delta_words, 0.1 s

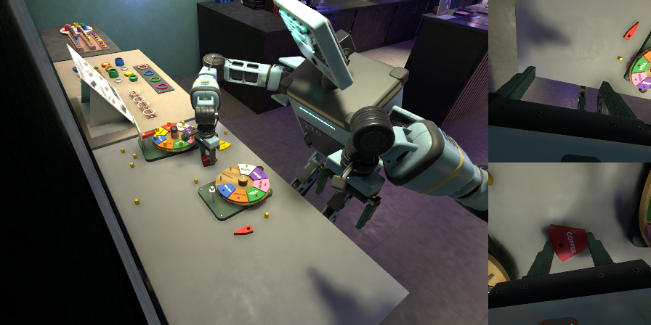R -117 726 858, 0 100 0, -65 0 76, 55. L 243 475 409, 0 100 0, -58 0 82, 110. Base. Camera 740, 3 65 76, 100 -5 0

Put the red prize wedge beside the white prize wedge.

R right 2 up 12 near 3 ccw 1 close 11 B500500500
